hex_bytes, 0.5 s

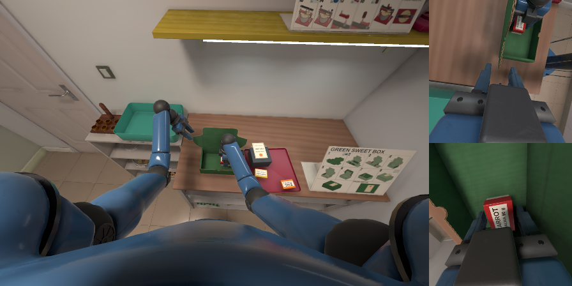R 72 834 420, 1 100 1, 5 -1 100, 68. L -137 662 498, 49 87 -4, -6 -1 -100, 40. Base. Camera 1735, 0 83 55, 100 0 0

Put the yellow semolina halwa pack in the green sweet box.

5D77265207988BF855481800800800800800800928800800800
